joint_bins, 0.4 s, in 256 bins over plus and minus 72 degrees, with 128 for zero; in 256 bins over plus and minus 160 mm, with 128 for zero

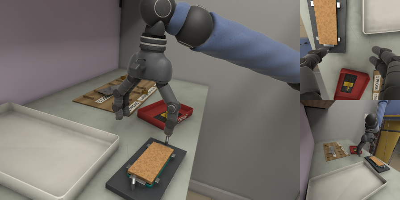R joints 25 -4 -6 82 -1 -107 44, 852 -124 80, 2 2 -100, 81 -59 0, 115, tips 0 -72 177, 15 66 178, -15 65 178. Torso joints 931. Base. Camera 919 308 318, -16 -91 -39, -99 13 11

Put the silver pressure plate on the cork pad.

130 133 143 125 126 129 116 145 128 137 128 128 117 128 128 116 128 128 128 128 128
